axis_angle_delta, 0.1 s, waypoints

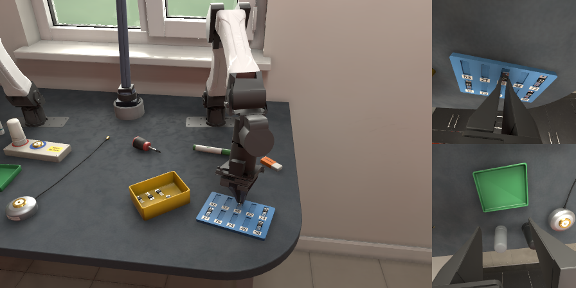R 398 -295 941, -3 2 -100, 5 100 2, 75. L 470 356 848, 31 -12 -94, 37 93 0, 9. Camera 1076 289 1394, -84 1 -55, 1 100 0

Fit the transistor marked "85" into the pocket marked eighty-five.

right position: 0.0 0.0 0.0
left position: -0.1 -0.1 -0.7; rotation: -0.29 0.77 0.56 1.3; gripper: 0.4
